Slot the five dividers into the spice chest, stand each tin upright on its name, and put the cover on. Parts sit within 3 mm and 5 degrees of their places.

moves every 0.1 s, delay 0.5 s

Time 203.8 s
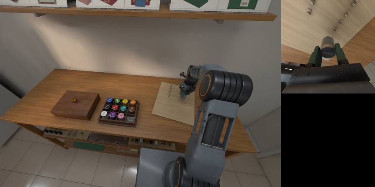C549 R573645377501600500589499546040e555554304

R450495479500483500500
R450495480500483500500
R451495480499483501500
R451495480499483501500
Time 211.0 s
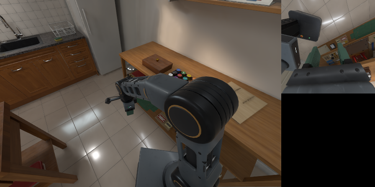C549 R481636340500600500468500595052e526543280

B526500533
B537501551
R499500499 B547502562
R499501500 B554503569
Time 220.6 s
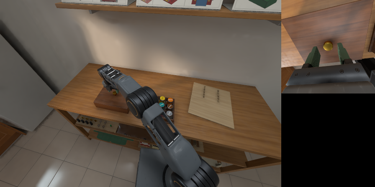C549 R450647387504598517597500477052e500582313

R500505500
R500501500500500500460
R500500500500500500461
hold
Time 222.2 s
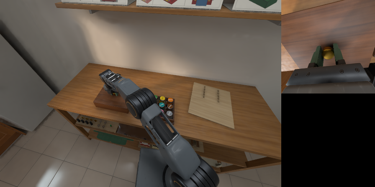C549 R450652387504598517597500478031e500582313

R550483486
R551487486
R552491486
R553493485
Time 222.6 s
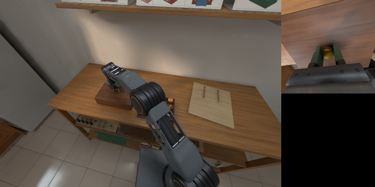C549 R461638384504598518597500478031e509566306

R552494485
R552494486
R552495486
R552496486
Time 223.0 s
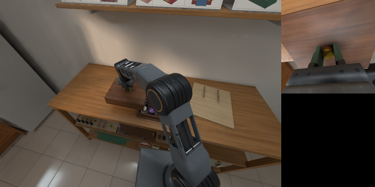C549 R483631378504598518598500478031e523552297

R551501486
R546506488
R532512492
R518516495
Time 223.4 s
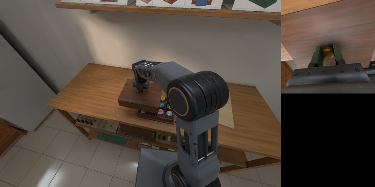C549 R506629372504598518598500478031e533545288

R507511498
hold
hold
hold
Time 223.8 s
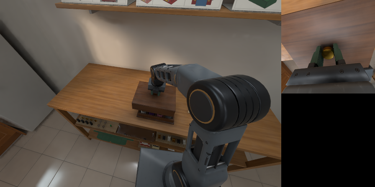C549 R527631367504598517597500478031e540542283

R500499500
hold
hold
R500500500
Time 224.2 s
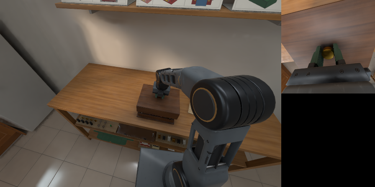C549 R530635366504598517597500478031e540542284

R499502500500500501500
R499503500
R499504500
R500504500
R500504499
R500504499
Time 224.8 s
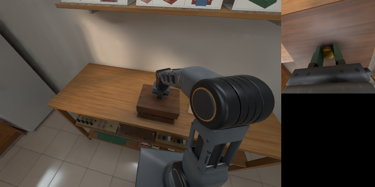C549 R530636366503598517597501478031e540543284

R500504500
R500503500
R500503500
R500504499
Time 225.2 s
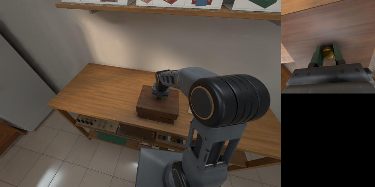C549 R530638366503598517597501478031e540543285

R500504499
R500504500
R500504500
R500504500
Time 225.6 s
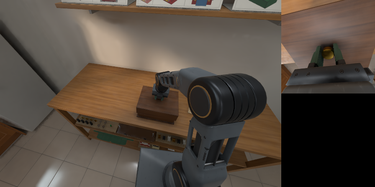C549 R530640366503598517597501478031e539543287

R500503500
R500503499
R500504499
R500504500
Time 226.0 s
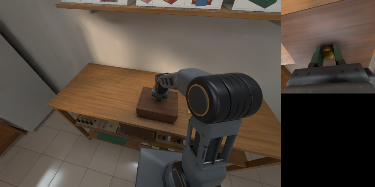C549 R530643366503598517597501478031e539544288

R500504500
R500504500
R500504499
R500504499
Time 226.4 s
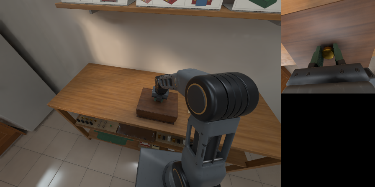C549 R530645366503598517597501478031e539545289

R500504500
R500504500
R500503500
R500503499
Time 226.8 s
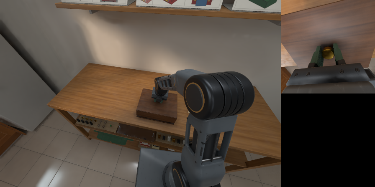C549 R530648366503598517597501478031e539545291

R500504500
R500504500
R500503500
R500503499
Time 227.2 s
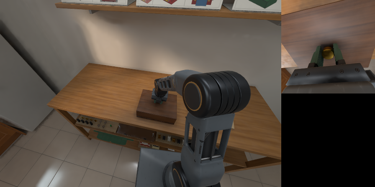C549 R530650366503598517597501478031e539546292

R500499500
hold
hold
hold
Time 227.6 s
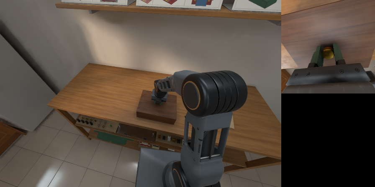C549 R530651366504598517597500478031e538546293

hold
hold
R501500499500500500521
hold
hold
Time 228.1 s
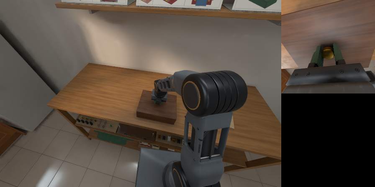C549 R530651366504598517597500478031e538546293

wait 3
R500497500
R500488500
R500477499499500500540
R502466496498500501540
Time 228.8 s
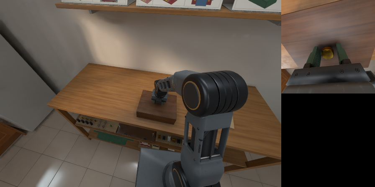C549 R530651366504598517597500478052e538546293

R505461490496500501540
R510463479494500501540
R514470469492500502540
R516477464491500502532
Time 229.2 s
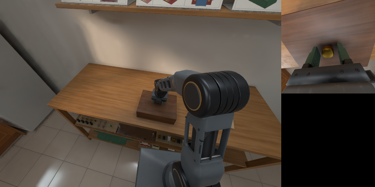C549 R530648366504598517597500478052e539545290

R516483465492500501500
R513489472495500501500
R509492481497500500500
R505496490
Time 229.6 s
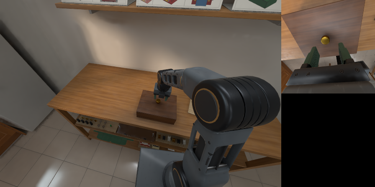C549 R534630357501600509597501478071e542540278

R501500497499500500500
hold
hold
hold
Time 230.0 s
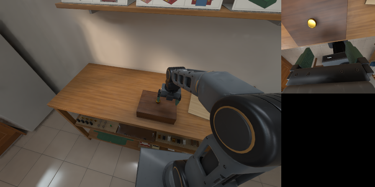C549 R539625346500600501597501478094e544538267

hold
hold
hold
hold
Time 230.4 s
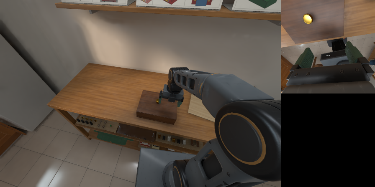C549 R540624344500600500598500478094e544538266

hold
hold
hold
hold
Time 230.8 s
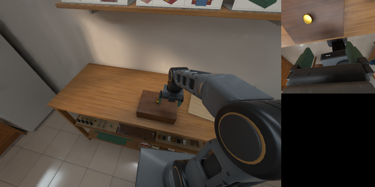C549 R540624344500600500598500478094e544538266

hold
hold
hold
hold
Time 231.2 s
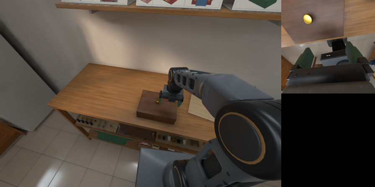C549 R540624344500600500598500478094e544538266

done
